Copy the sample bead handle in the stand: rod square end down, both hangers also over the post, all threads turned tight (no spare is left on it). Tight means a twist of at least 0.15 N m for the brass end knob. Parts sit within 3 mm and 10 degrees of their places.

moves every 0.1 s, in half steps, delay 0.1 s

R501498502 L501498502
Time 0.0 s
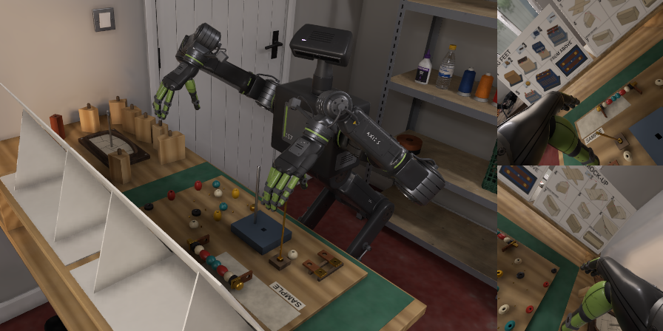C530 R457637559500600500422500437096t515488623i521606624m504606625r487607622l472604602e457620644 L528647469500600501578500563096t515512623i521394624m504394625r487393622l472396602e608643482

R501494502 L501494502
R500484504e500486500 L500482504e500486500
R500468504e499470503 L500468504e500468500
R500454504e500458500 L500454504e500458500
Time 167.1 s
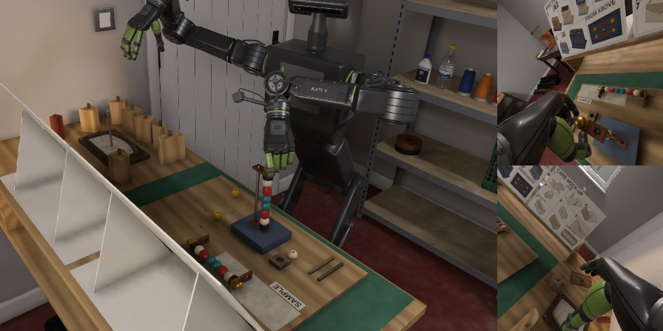C530 R428607598500600500440500420096t515488623i521606624m504606625r487607622l472604602e441607676 L520654502500600500499500600019t517477607i517430608m507457575r490460566l478460559e595605508

Lt501495500i501505500
Li501505500
Li500505500
Lt500498499i500505500
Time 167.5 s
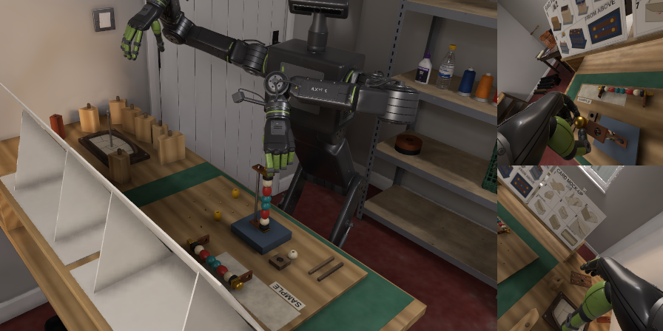C530 R428607598500600500440500420096t515488623i521606624m504606625r487607622l472604602e441607676 L520654502500600500499500600011t518472607i518435608m507457575r490460566l478460559e595605508

Li499500500
Lt500500499i501502499m500500499
Lt500496498i501505497m500500497r500500497l501500498
Lt501493497i502509496
L502498499500508500500t500493497m500500497r500500497l501500497
L501498498500518500500t500491497i501510496m500500497r500500497
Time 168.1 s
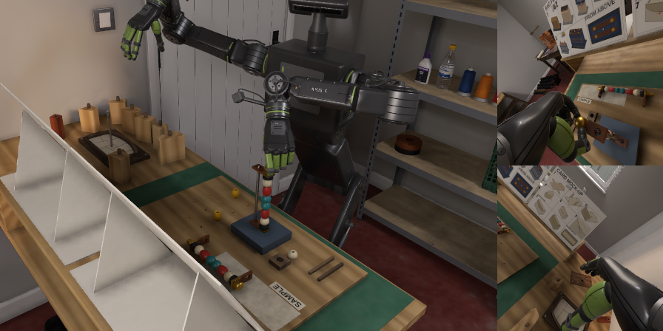C530 R428607598500600500440500420096t515488623i521606624m504606625r487607622l472604602e441607676 L520654502500600500499500600009t518471606i518438607m507457572r490460564l479460558e595605508

L503498497500532500500i501510496m500500497r500500497l500500498
L504498499502544499500m500500497r500500497l500500498
L504500499502554499500m500500497r500500497l500499498e551508498
L502500499501564502500
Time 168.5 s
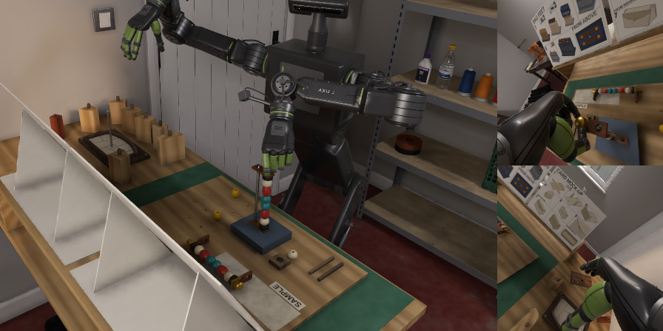C530 R428607598500600500440500420096t515488623i521606624m504606625r487607622l472604602e441607676 L520654501501600500521500598008t518470606i518437608m507457568r490460561l479460555e600606507

L502500499501568502500m500500497r500499497l500499498
L502500499500570500500
L500500500500570500500
L502500501500570500500m500499498r499499499l500499498e537516504
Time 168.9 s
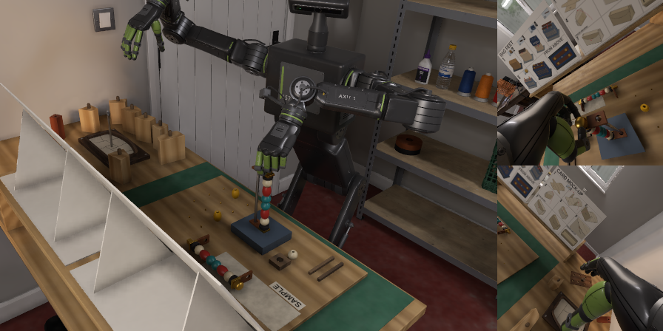C530 R428607598500600500440500420096t515488623i521606624m504606625r487607622l472604602e441607676 L520654501500600500565500576008t518470606i518437608m507457565r490459557l478459552e612610507

L502500501500570500500
L502500499500570500500
L500500500500570500500r500498499
L501500502500570500500
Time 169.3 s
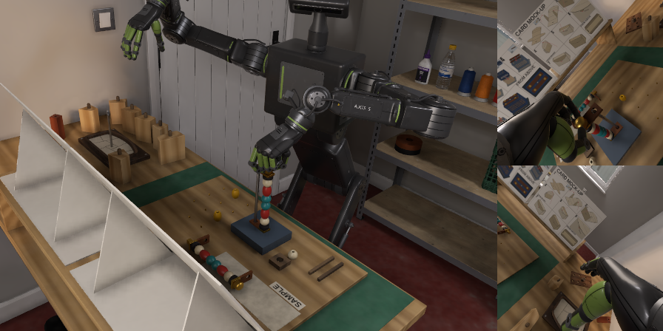C530 R428607598500600500440500420096t515488623i521606624m504606625r487607622l472604602e441607676 L520654501500600500594500534008t518470607i518437608m507456563r490458556l478458551e619613508

L501500502500570500500
L501500502500570500500
L502500501499570498500
L503500503499570498500e454506492
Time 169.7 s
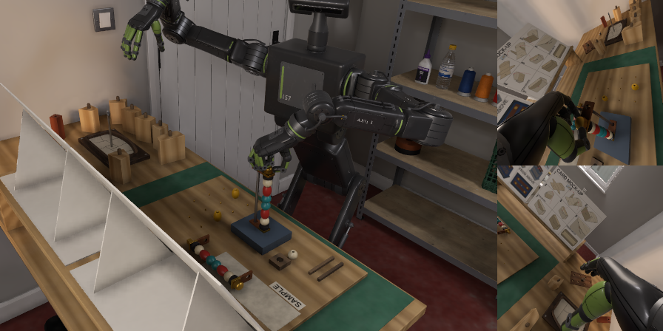C530 R428607598500600500440500420096t515488623i521606624m504606625r487607622l472604602e441607676 L519654501499600500599501484008t518470607i518437608m507456563r490457556l478458550e616618507

L501500504500572500500
L501500502500572500500
L501500502499570498500
L502500501499570498500
